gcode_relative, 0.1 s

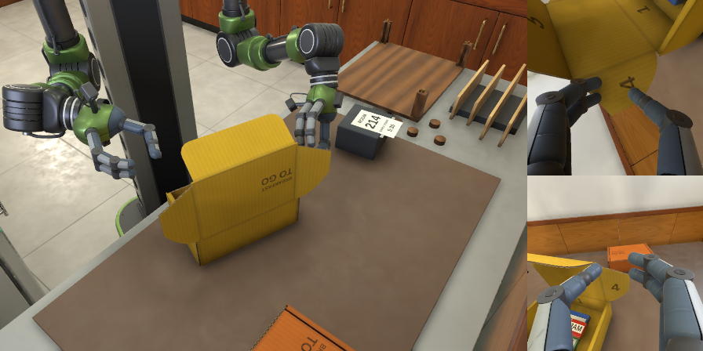R 526 -182 280, 94 31 -16, 32 -95 2, 34, tips 0 -26 145, 12 25 147, -12 25 146. L 564 143 197, 66 -67 -33, 6 49 -87, 34, tips 0 26 146, 12 -25 147, -12 -25 147. Base. Camera 1080 -267 733, -63 36 -68, 50 87 0

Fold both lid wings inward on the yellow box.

T1 G91 G1 X3.6 Y-0.5 Z-0.6 A-7.9 B-5.4 C2.0 S33.7
T2 G91 G1 X3.2 Y3.8 Z4.8 A7.5 B-2.7 C-6.9 S34.3
